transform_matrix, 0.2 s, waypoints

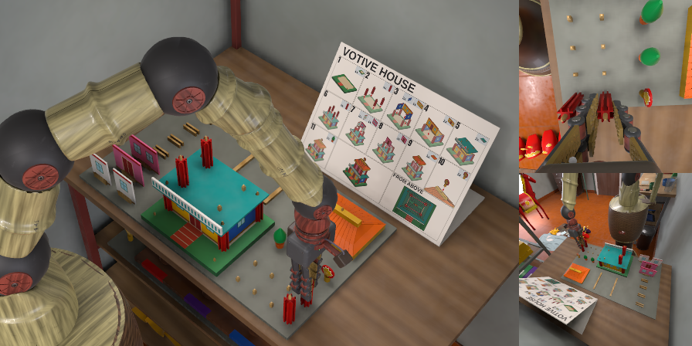R 478 -276 80, 0 0 -100, 100 -7 0, 21. Base. Camera -306 -777 1461, 52 41 -75, 62 -78 0
matrix: 0.066 0.998 -0.002 0.478 0.998 -0.066 0.001 -0.276 0.001 -0.002 -1.000 0.080; gripper: 0.021
base: 0.000 0.000 0.000

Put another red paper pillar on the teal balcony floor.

matrix: 0.066 0.998 -0.001 0.479 0.998 -0.066 0.000 -0.275 0.000 -0.001 -1.000 0.107; gripper: 0.019
